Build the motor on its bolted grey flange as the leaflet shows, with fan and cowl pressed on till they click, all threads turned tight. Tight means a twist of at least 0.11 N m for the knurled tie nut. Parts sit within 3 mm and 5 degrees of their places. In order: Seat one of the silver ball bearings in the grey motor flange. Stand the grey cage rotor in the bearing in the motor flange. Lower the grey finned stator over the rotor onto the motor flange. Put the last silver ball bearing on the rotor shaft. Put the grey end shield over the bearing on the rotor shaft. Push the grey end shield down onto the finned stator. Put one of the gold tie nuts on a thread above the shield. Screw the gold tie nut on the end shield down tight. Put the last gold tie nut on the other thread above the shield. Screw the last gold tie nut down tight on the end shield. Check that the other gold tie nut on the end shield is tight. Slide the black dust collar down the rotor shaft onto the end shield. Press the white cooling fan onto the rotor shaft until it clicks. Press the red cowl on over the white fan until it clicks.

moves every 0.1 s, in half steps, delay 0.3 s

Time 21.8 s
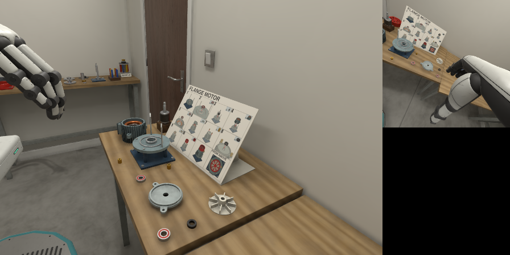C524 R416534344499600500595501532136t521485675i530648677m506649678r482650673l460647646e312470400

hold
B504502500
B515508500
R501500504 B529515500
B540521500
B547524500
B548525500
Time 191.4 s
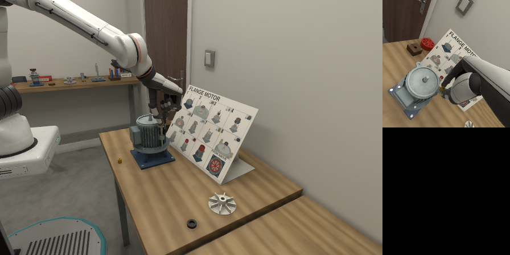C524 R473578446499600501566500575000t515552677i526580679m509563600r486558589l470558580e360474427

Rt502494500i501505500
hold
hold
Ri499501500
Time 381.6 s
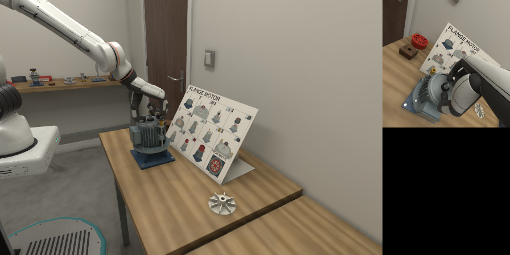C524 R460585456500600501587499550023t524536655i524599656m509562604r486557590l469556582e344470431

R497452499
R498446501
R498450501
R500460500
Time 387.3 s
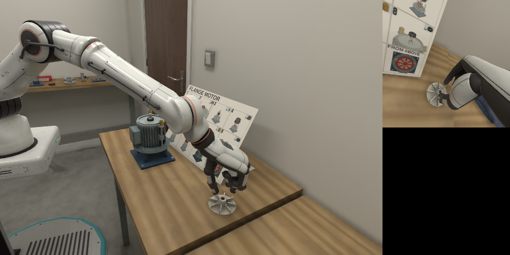C524 R528611387500600500599500512018t521538676i522594678m509562606r486557594l470555585e403508408

R498508501500502500500
R498508501500502500500
R498506501500502500500
R496506501
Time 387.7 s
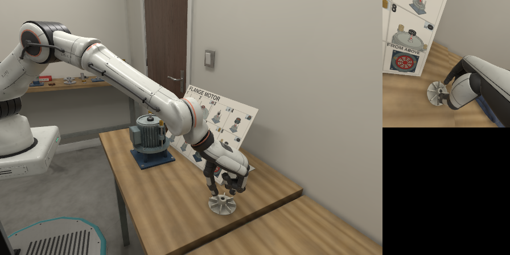C524 R527613387500600500599500511018t521538676i522594678m509562606r486557594l470555585e404509407

R498508501
R498508501
R498508501
R496508501
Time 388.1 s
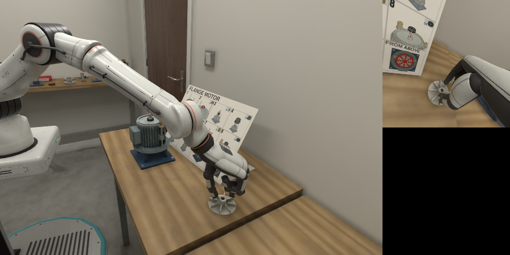C524 R527615387499600500599501510018t521538676i522594678m509562606r486557594l470555585e404509407

R496508501
R498508501
R498508501
R498508501
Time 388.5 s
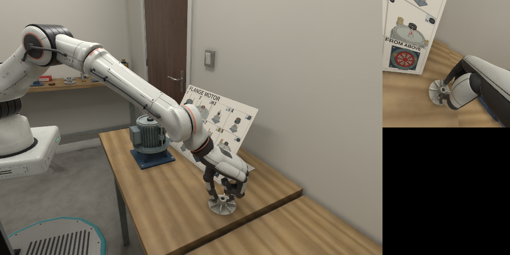C524 R527617387500600500599500510018t521538676i522594678m509562606r486557594l470555585e405510407

R498508501
R498508501
R498496501
Rt500500501
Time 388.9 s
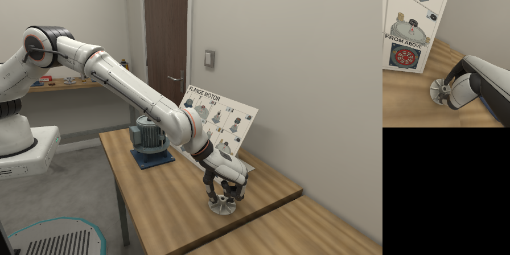C524 R527620387499600500599501510018t521538676i522594678m509562606r486557594l470555585e405511407

hold
hold
hold
hold
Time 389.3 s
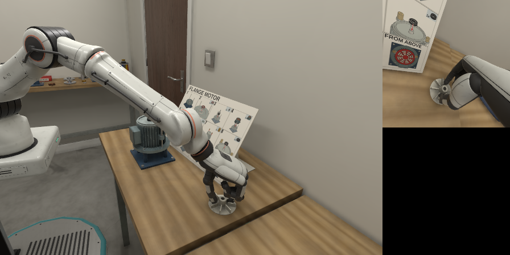C524 R527620387499600500599501510019t521538676i522595678m509562606r486557594l470555585e405511407

Rt500504500i500499500
Rt500507499i500496500
hold
Rt500506500i500496500
Ri500494500
Rt500505500
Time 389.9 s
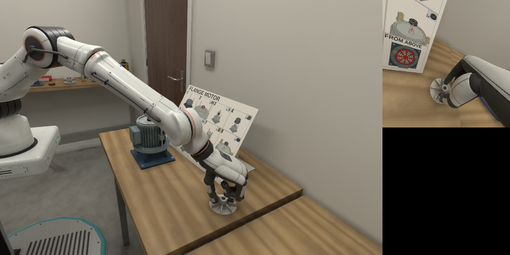C524 R527620387499600500599501510015t521541677i522594678m509562605r486557594l470555585e405511407

Rt500508499i500492499
Ri501491499
Rt500509499i501491499
Rt500509499i501490499
R496502501t500510499i501489499
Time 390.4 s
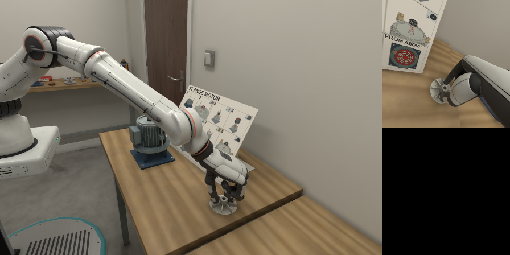C524 R527620387500600500599500510012t521543678i521592679m509561605r486557594l470555585e405511407

Rt501511498i502488498
Rt501512498i502486498
Rt501513498i502486498
Ri502486498
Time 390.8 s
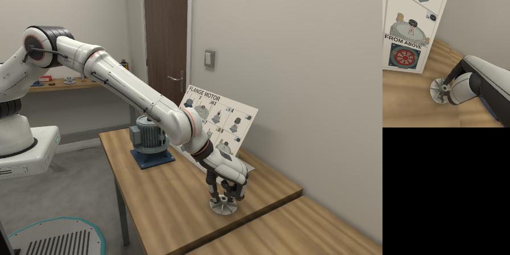C524 R527619387500600500599500510009t520545679i521590680m509562605r486557594l470555585e405511407

Rt501511497i502487497
Rt502518494i503481494m500500497r500500497l500500498
Rt503524492i504475491m500499495r500500496l501500496
Rt503528491i504474491r500500496l501501496
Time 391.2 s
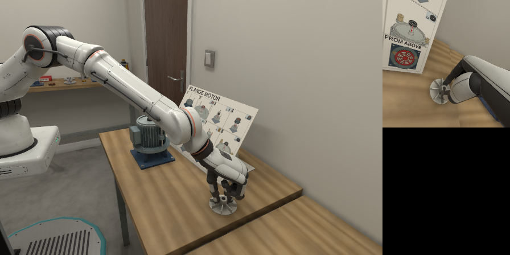C524 R527619387500600500599500510007t520545679i522587681m509562605r486557594l470555585e405511407

Rt503527492m500500495r500500496l501501496
Rm500500495r500500496l501501496
R496504501500502500500r500500496
Rm500500496r500501496l500501497
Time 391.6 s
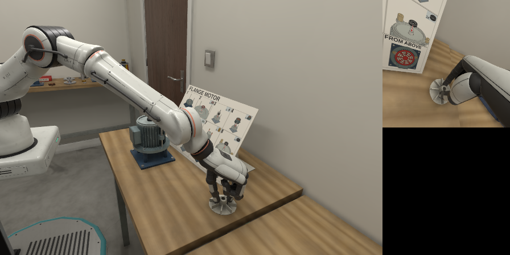C524 R527619387500600500599500510006t520546678i522586680m509561601r486557590l470556581e405511407

R496504501500500500500m500500496r500501496l500501497
hold
Rm500500496r499501496l500501497
hold
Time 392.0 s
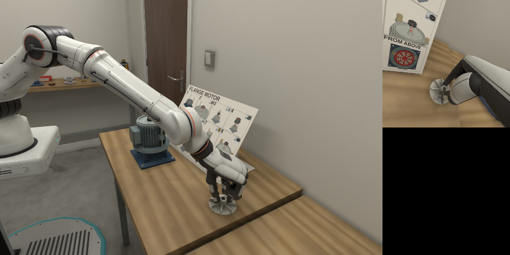C524 R527619387500600500600500509006t520546678i522586680m509561595r486558585l470557577e405511407

R496492501m500501497r499502498l500501498
R496476501
R495448504t503526492m500502498r500502499l500501499
R491420510
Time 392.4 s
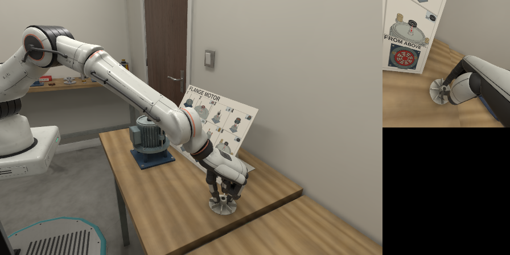C524 R527619387500600500600500509006t520546678i522586680m509562591r486559581l469559573e405511407

R481398519
R469388532
R453394548500498500500
R441406561
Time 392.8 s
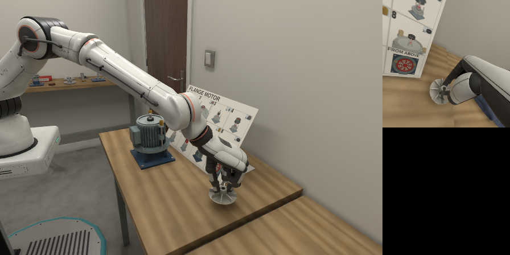C524 R527609387500600500600500509007t520546678i522585680m509564589r486561580l469560572e402506408

R430424571
R422440580501498504500
R418454586
R416460588
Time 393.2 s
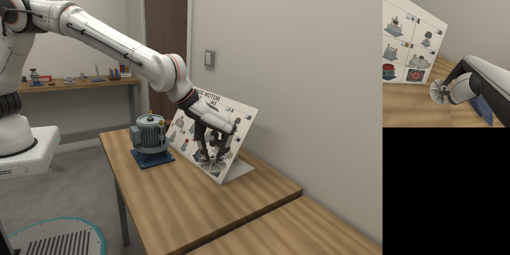C524 R516585399502600500599498510007t520546678i522585680m509564589r486561580l469560572e389491415

R415464589501496504500
R414464587
R414464587
R415466589
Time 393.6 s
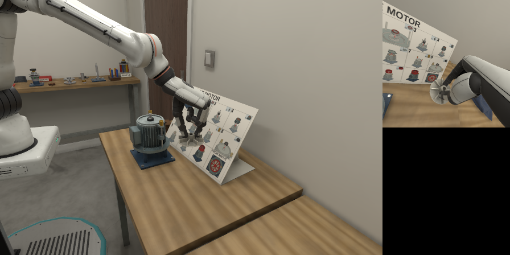C524 R501576415501600500599499510007t520546678i522585680m509564589r486561580l469560572e371478423

R415466589
R414468587501498504500
R422474580
R430484573501498504500
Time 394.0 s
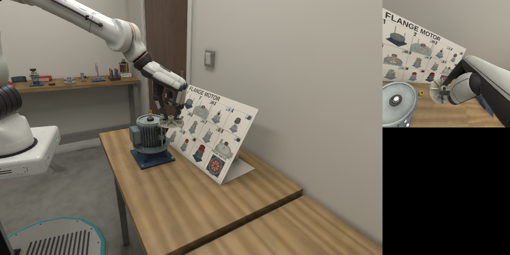C524 R480568436501600500599499512007t520546678i522585680m509564589r486561580l469560572e351471429

R444496558
R456506545
R474514528
R486518515
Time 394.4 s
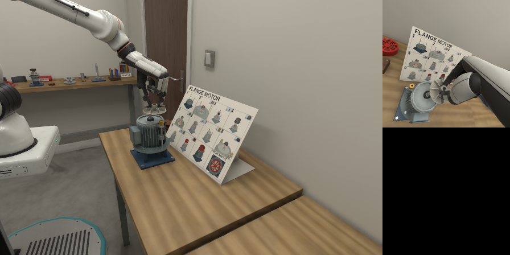C524 R464563452501600500599499513007t520546678i522585680m509564589r486561580l469560572e334469430

R493514505
hold
hold
hold
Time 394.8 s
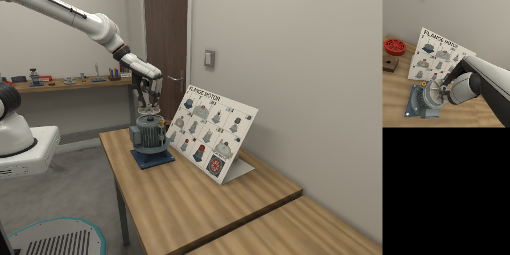C524 R459566458500600500599500513007t520546678i522585680m509564589r486561580l469560572e330469429

hold
hold
R501500497
hold
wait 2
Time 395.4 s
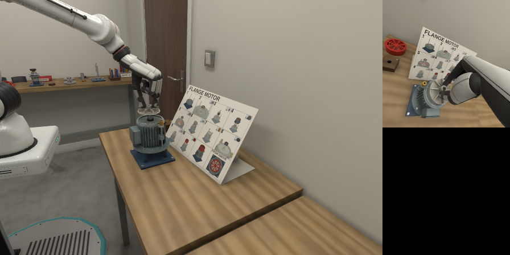C524 R459567458500600500599500513007t520546678i522585680m509564589r486561580l469560572e330469430

R499500498
R501502497500502500500
R501504497
R504504499500504500500
R503504497
R501504497500504500500
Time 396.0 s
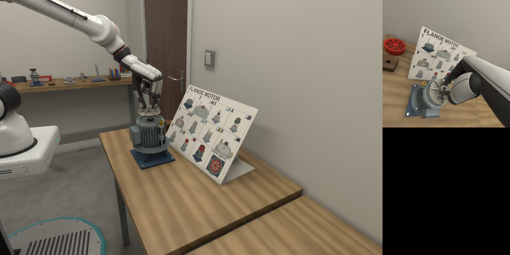C524 R459567457499600500599501512007t520546678i522585680m509564589r486561580l469560572e331469430

R501504497
R500506500
R500508500
R499508498
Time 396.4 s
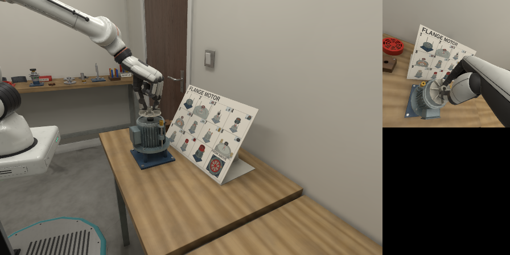C524 R460569457499600500600501509007t520546678i522585680m509564589r486561580l469560572e332469430

R499508498
R499508498
R499508498
R499508498
